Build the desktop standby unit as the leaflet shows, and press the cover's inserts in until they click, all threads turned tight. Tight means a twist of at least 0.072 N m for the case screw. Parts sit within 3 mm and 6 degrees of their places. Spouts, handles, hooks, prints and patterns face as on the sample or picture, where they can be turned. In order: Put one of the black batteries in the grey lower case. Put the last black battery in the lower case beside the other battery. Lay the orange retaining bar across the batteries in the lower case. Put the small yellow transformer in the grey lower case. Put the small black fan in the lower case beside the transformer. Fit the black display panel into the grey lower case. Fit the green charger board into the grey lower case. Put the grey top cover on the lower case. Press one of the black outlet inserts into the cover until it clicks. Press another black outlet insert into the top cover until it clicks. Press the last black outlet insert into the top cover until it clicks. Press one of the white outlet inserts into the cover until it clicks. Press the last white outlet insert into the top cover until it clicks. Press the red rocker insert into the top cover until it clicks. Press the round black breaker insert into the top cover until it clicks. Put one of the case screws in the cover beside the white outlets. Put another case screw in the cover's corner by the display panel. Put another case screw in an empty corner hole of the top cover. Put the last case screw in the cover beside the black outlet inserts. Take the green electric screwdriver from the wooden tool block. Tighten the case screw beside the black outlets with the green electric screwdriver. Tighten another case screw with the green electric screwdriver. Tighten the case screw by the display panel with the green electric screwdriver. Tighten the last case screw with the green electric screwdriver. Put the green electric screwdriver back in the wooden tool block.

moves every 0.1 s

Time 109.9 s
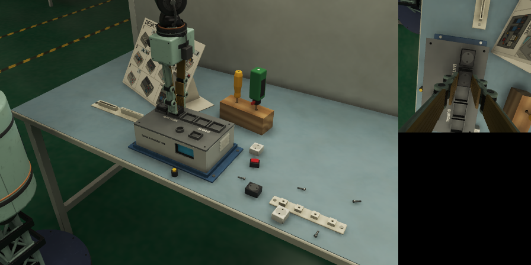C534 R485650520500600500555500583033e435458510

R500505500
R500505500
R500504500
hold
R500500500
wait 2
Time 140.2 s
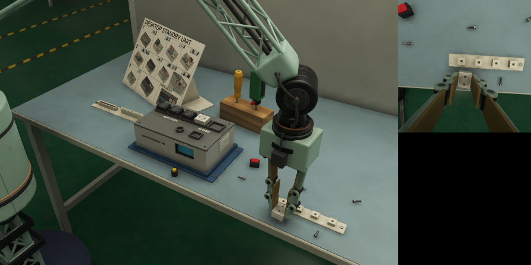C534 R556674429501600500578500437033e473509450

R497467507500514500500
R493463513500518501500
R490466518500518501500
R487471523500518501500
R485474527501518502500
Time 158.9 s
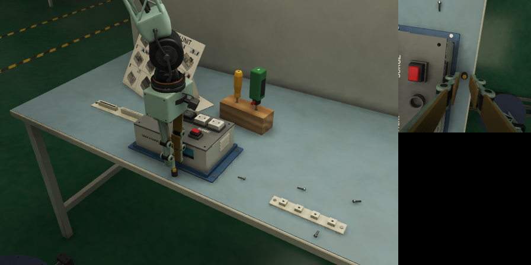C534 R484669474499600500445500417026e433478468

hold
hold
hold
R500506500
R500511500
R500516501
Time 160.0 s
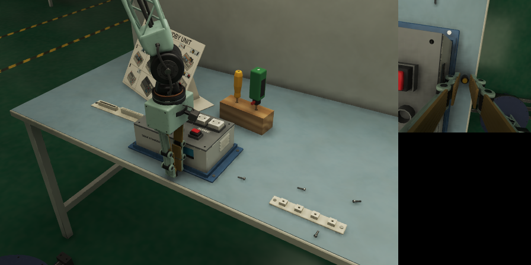C534 R483678474500600500445500417026e439484469

hold
R500500500500500499474
hold
hold
hold
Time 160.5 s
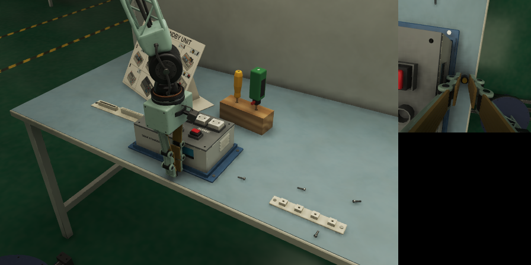C534 R483678474501600500445500417019e439484469

hold
hold
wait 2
R500493500
R500484500
R500470501
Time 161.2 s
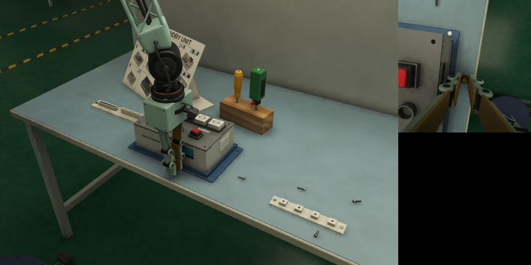C534 R483675474501600500445500417018e437482468

R501459502
R501449505
R501446508
R503451514500501502500
R504459521
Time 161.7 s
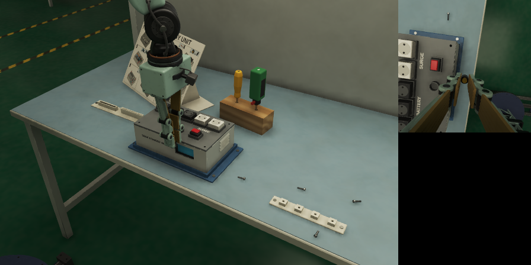C534 R484652476501600500445501417018e422465469

R506474529
R507487534
R508500536
R507508534
R505512522
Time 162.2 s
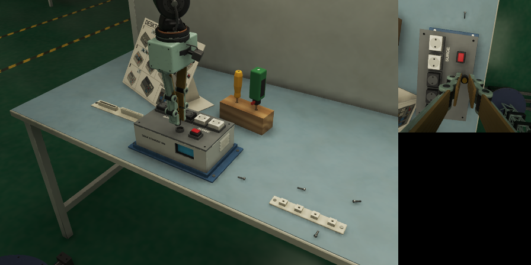C534 R487643492499600499444499417018e419465479

R503513511
R501508503
hold
hold
hold
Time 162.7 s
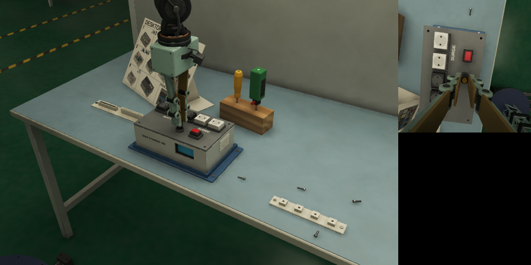C534 R488647497500600500444500417018e421467481

hold
R499502500
R499503500
R499505500
R500504500
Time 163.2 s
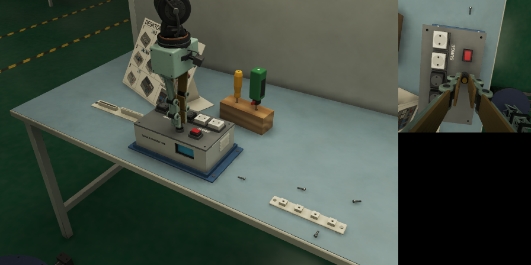C534 R488649497500600500444500417018e422467481

R500505500
R500504500
R500505500
R500504500
R500505500
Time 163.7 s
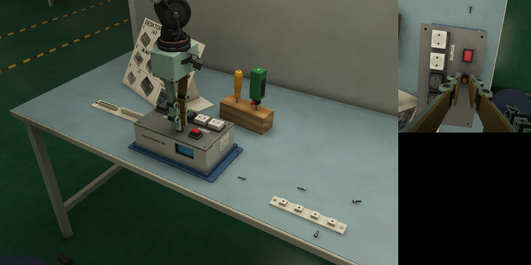C534 R488651497500600500444500417018e423469481

R500504500
hold
R500500500
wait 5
R500505500
R500509500
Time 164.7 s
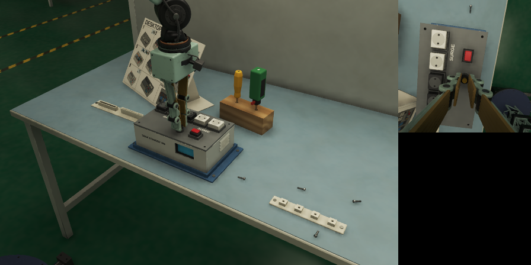C534 R488652497500600500444500417018e424469481

R500513500
R500516500500500500500
R500517500
R500516500
R500512500
R500507500
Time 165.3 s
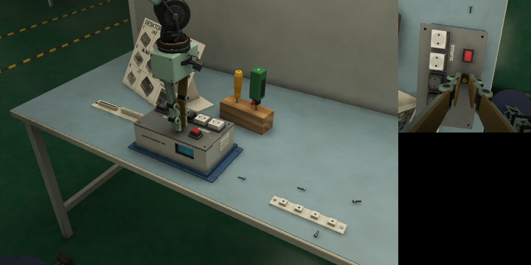C534 R488652497500600500444500417018e424470481

R499504500
R500501500
R500500500
hold
hold
R500500500500500500510
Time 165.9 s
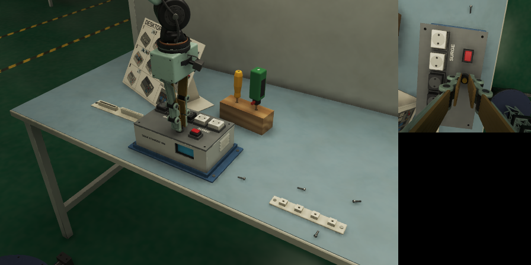C534 R488652497501600500444500417018e424469481

hold
hold
hold
R500497500
R500492500
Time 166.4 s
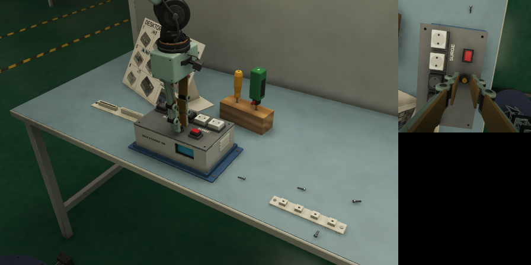C534 R488652497501600500444500417028e423469481

R502486499
R506483496
R515484490
R527489483
R537495477500499501490
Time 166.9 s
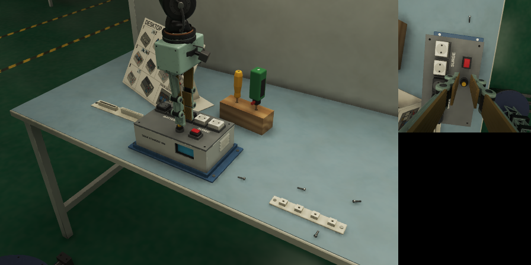C534 R492644494501600500444500417028e422467478

R542499473
R544501471
R545501471
R545504471500499498500
R544509471
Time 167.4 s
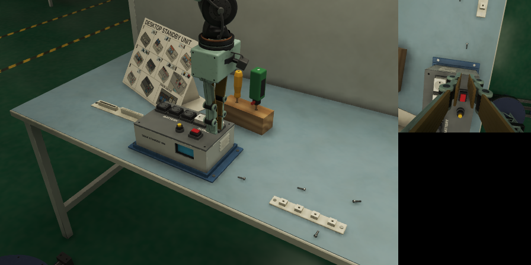C534 R515644480499600501445500417018e434478468

R542516473
R539525476
R533534480499499498500
R525543484
R517546489
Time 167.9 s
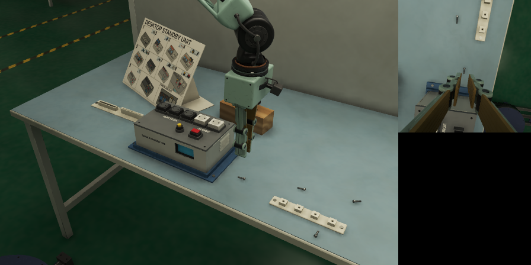C534 R534656467498600501446499416018e448496461

R510545494
R505537497
R502525499
R501513500
R500505500
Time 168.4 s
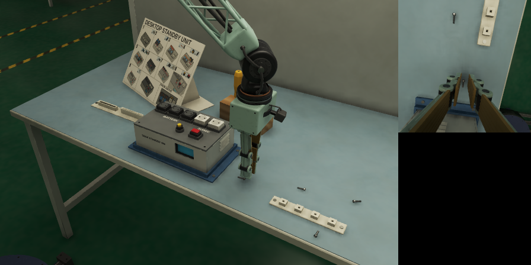C534 R539674465499600500446500416018e454508461

hold
R499500500
hold
R500504501500499500500
R500508502500497500500
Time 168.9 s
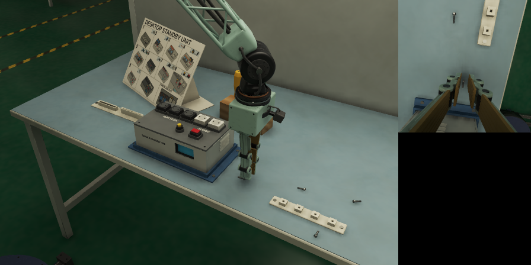C534 R538675465500600500447500415018e454508461

R500512502500497500500
R500513501
R500511500
R500508500
R500505500
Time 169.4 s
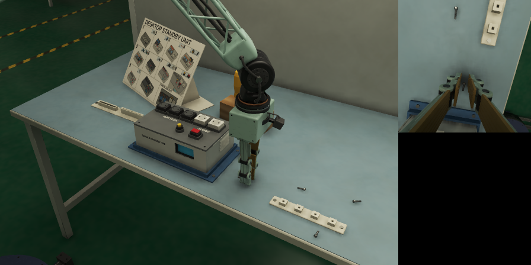C534 R538681465500600500449500414018e456512461

hold
R500502500500500500489
hold
hold
hold
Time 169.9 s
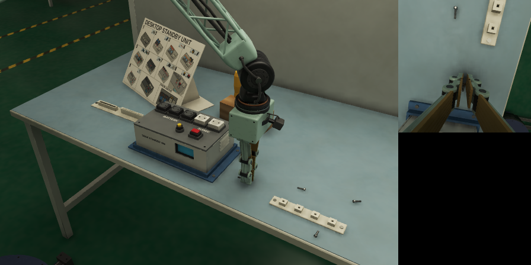C534 R538681465500600500449500414008e456512461

hold
hold
R500501500500500500497
hold
hold
R500495501
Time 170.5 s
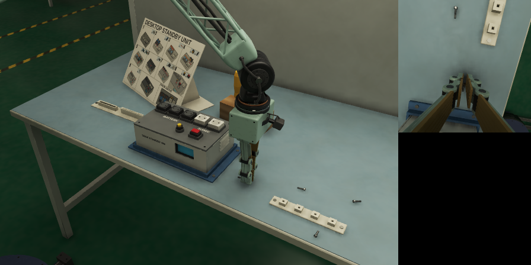C534 R538681465500600500449500414008e456512461

R500488501
R500475504499500498500
R500466508499501498500
R500463519498502497500
R501468530498502497500
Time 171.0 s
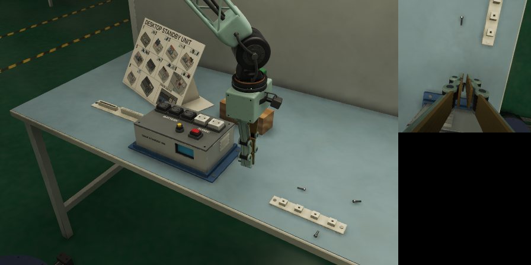C534 R539668469504600499448501415008e451501464

R500476542497501497500
R501482548497501497500
R501491548497502497500
R501496542498502497500
R500498531
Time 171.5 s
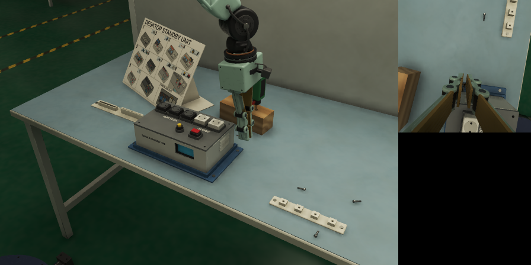C534 R539660492509599494445500416008e445496480

R500499520500500499500
R500500508
R500500503
hold
R500500500501500500500
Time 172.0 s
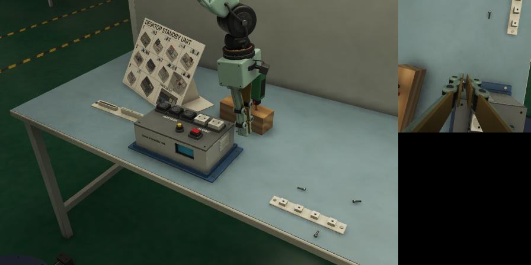C534 R538660497510599493445500417008e445496484

hold
hold
R497499502
R493497503
R493494504
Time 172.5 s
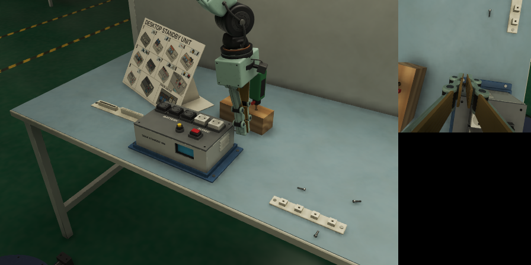C534 R537659498511599494445501417008e444495484

R495492503
R496492502
R496492502
R495492503
R494492504
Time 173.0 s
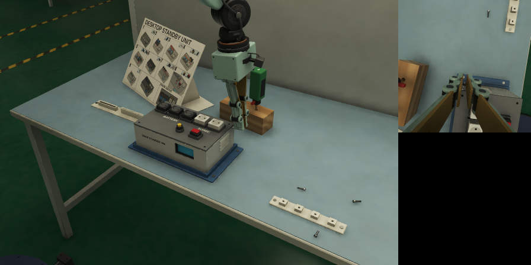C534 R535655499511599494445501417008e441491485

R493494504
R493496504
R494497504
R495498503
R497498502
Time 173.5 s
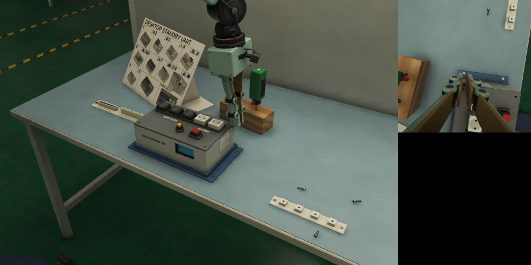C534 R532653501511599494445501417008e439489486

R499497500
R500493500
R500490500
R497492502498501498500
R492497505496501495500
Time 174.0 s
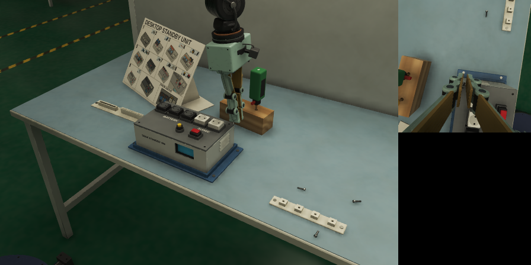C534 R531649501513599492444501417008e437486486

R490499508495500494500
R491500506496500495500
R495500503498500497500
R498500502499500499500
hold
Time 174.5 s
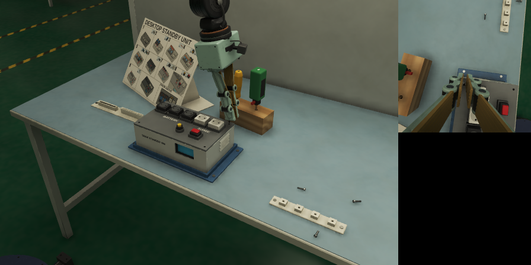C534 R528649504519597488445501417008e433482490

R500500500
hold
R499501499
R499503500
R499503500
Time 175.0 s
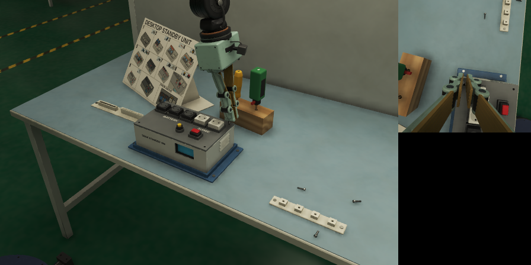C534 R528650504519597488444500417008e433483490

R500503500
R500503500
R501504500
R500505500
R501505500
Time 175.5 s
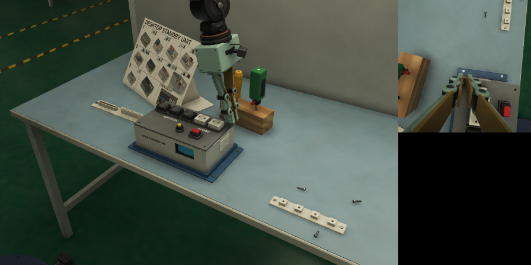C534 R528652504519597488444500417008e434484491

R500505500
R500504500
hold
hold
hold
R500500500500500500506
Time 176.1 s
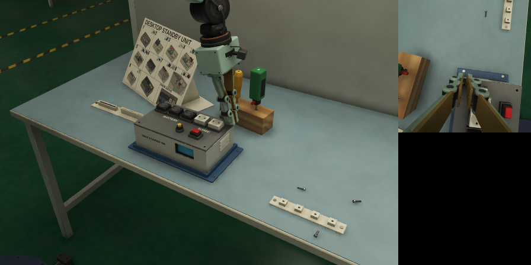C534 R528653504519597488444500417008e435485491

hold
hold
hold
R500499500
R501494500
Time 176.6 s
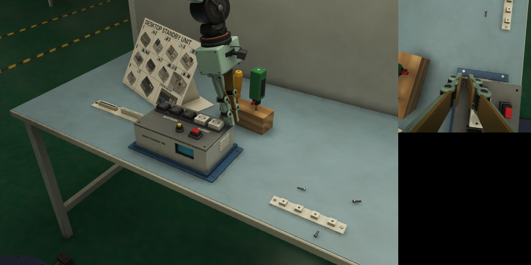C534 R528653504519597488444500417014e435485491

R502488499500500500504
R507485494501499501500
R513486487501499502500
R523492477501499503500
R532497469502499503500
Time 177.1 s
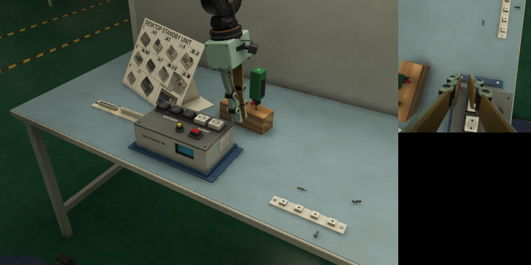C534 R535647497516598489446499416018e436484486

R538502463502498503500
R540504461502498503500
R540505462502498503500
R540507461502498502500
R540509461502498501500
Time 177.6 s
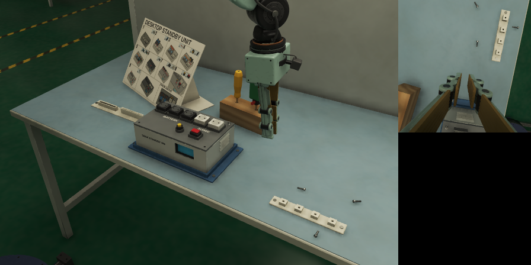C534 R556649477509599493449499414018e449500472

R539512462502499501500
R539517463502499502500
R538521464502498502500
R535528467502498501500
R530534471502498501500
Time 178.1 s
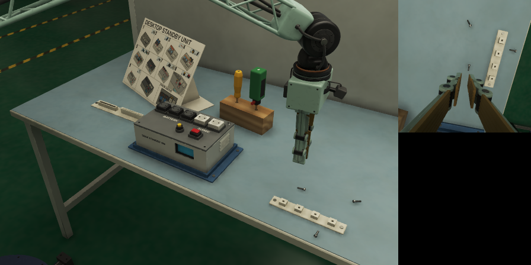C534 R575659459502600498451499413018e463527459

R523539478501499500500
R516540485501499500500
R509531493501499500500
R504522498
R501510500
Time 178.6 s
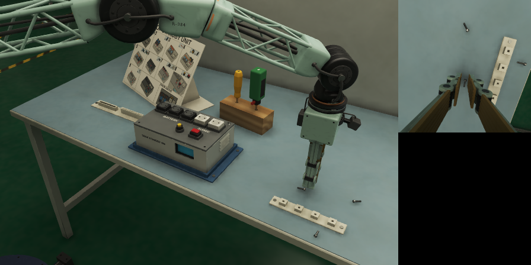C534 R581674453499600501453500412018e470553453

hold
hold
hold
R500505499500501500500
R499511498500503500500
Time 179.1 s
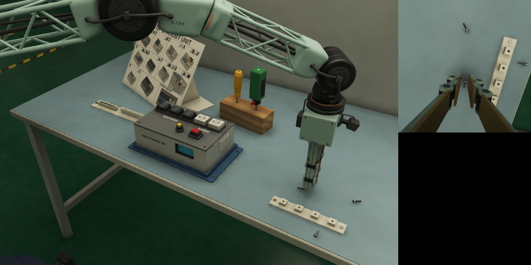C534 R581676453500600500452500412018e470552453

R499514498
R500512499
R500509499
R500507500
R500503500
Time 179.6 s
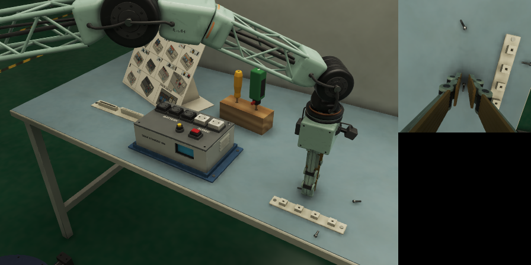C534 R581681452500600500450500413018e470555453

R500502500500500500491
R500502500500500500489
hold
hold
hold
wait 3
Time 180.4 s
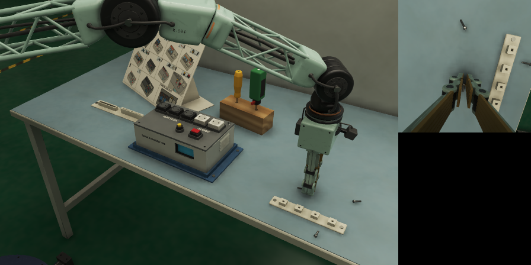C534 R581681452500600500450500413008e471555453

R500494500
R498486500
R493474502499501499500
R486467504499501498500
R474468507499501498500
